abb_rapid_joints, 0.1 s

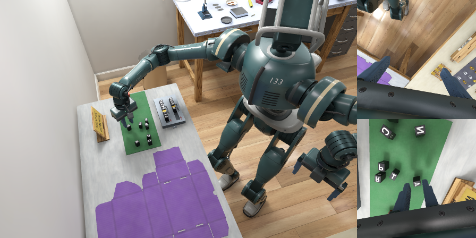R joints 66 55 -63 78 -105 94 -73, 520 -390 56, 0 0 -100, 100 5 0, 26. L joints 15 109 4 128 117 -94 37, 292 356 240, 0 0 -100, 0 100 0, 110. Torso joints 393. Base. Camera 835 390 1031, -40 -50 -77, -75 66 -4
T_ROB_R: MoveAbsJ [66.4,54.7,-62.9,77.9,-104.6,94.3,-73.4], vmax, fine, tool0;
T_ROB_R: g_MoveTo 25.9;
T_ROB_L: MoveAbsJ [15.2,109.2,4.2,128.0,117.0,-93.6,37.0], vmax, fine, tool0;
T_ROB_L: g_MoveTo 110.0;
Set_torso [393.4];
Set_base [0.0,0.0,0.0];

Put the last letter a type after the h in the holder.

T_ROB_R: MoveAbsJ [65.8,54.6,-63.0,77.8,-104.9,93.5,-73.4], vmax, fine, tool0;
T_ROB_L: MoveAbsJ [15.1,109.3,4.3,128.0,117.0,-93.6,37.0], vmax, fine, tool0;
Set_base [-0.1,-0.1,0.0];
